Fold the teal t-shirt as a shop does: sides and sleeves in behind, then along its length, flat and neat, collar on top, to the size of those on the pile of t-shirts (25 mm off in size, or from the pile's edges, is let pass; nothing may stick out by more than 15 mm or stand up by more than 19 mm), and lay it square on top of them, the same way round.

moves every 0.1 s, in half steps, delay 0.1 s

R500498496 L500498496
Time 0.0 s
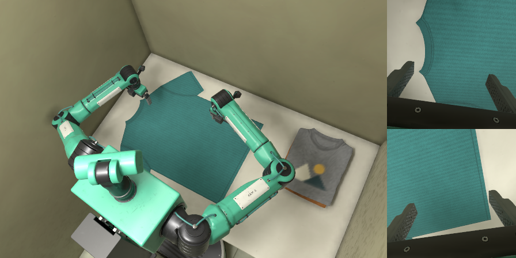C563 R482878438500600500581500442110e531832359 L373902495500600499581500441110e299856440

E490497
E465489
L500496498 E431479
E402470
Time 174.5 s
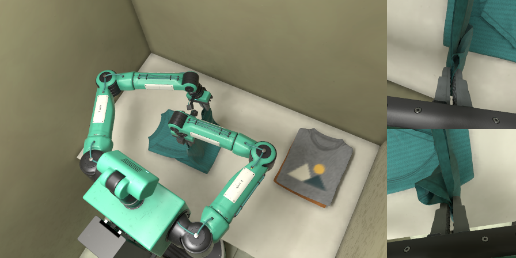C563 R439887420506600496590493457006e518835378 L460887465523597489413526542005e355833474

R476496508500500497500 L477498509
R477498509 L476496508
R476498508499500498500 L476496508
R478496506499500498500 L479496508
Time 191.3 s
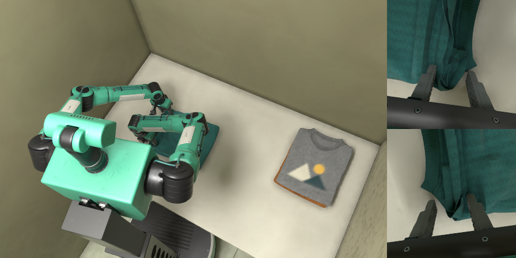C563 R380942448510599495590489458046e452846421 L400942493511599495410512542045e323838460

R498482499496500495500 L500480500496500495500
R498484499498500492500 L501482502496500493500
R497488497498500492500e477488508 L503488503498500492500
R497492497496500493500 L505492505498500494500
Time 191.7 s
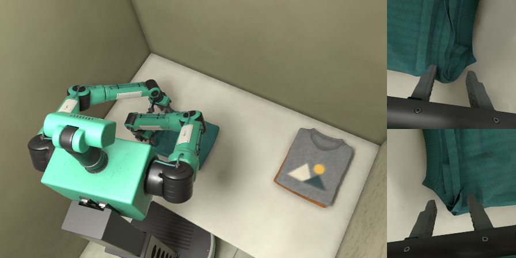C563 R379939448516599493589483458046e449844423 L399938494516598493411517542045e320837461

R497494497496500495500 L508494506496500495500
R498496494 L505496503
hold
hold
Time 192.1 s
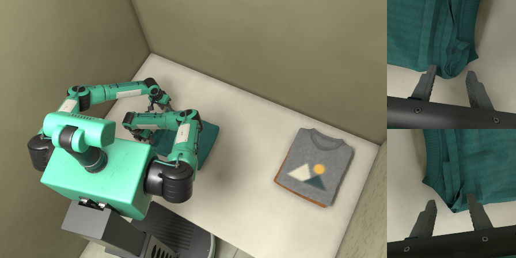C563 R378938447519598491589479459046e446843424 L400938495519598491411521541045e320837460

hold
R505508496 L505506496502500501500
R507516496503500503500 L507516494503500503500
R507518496504500505500 L506518492501500504500
R507516496 L505516495501500504500
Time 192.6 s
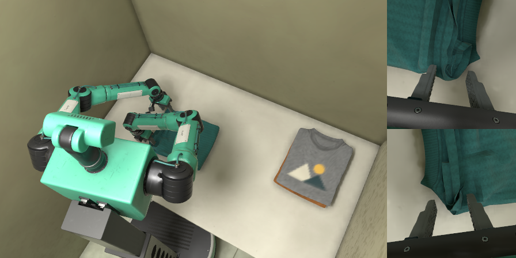C563 R379940447518598492589480458046e447844423 L401940495518598492411519542045e322838460

R503512497503500503500 L503512497504500505500
R499510498504500505500 L499510498
R494508500 L494508502503500503500
R488506503501500504500 L490506503501500504500
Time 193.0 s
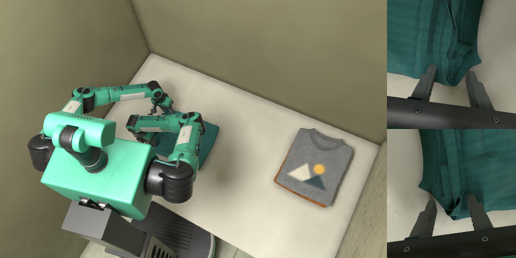C563 R379943447515599494589484458046e449845422 L402943495515599493411516542045e325839459

R485502506 L486502504
R485500506 L485498504
R483498505 L483496507
R483498507 L483498507
